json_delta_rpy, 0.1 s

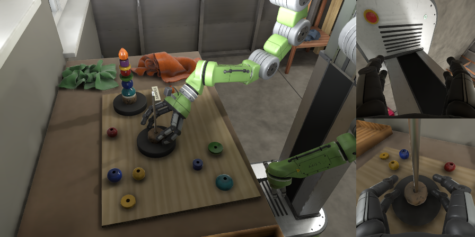R 590 62 875, 74 37 -57, 45 -89 0, 72, tips 18 -44 147, 18 44 147, -18 44 147, -18 -44 147. L 88 67 508, -33 -46 -82, 4 -88 48, 126, tips 18 74 147, 18 -74 147, -18 -74 147, -18 74 147. Base. Camera 624 698 1489, -13 -74 -66, -99 17 0

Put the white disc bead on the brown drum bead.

{"right": {"position": {"x": -6.7, "y": -3.5, "z": 3.6}}}
